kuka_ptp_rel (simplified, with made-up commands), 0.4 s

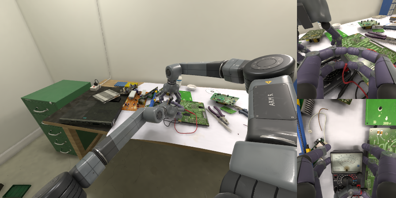R joints -39 118 20 71 -69 67 -51, 659 -595 38, 15 -15 -98, -70 -71 0, 87, tips 22 -53 176, 22 53 176, -22 55 176, -22 -55 176. L joints 60 -19 -72 54 -108 24 -117, 545 -559 63, 23 -92 -32, -97 -22 -9, 0, tips 22 9 155, 22 -7 155, -22 -13 156, -22 11 156. Torso joints 378. Camera 126 -50 504, 72 -47 -51, -55 -84 0

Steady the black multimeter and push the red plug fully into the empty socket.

R: GRIP(88.0)
R: SET_middle({middle_x 0.0, middle_y -1.0, middle_z -1.0})
R: SET_ring({ring_x 0.0, ring_y 1.1, ring_z -0.5})
L: GRIP(21.0)
L: SET_thumb({thumb_x 0.0, thumb_y 12.5, thumb_z 1.7})
L: SET_index({index_x 0.0, index_y -15.3, index_z 1.7})
L: SET_middle({middle_x 0.0, middle_y -11.9, middle_z 1.2})
L: SET_ring({ring_x 0.0, ring_y 12.1, ring_z 2.2})
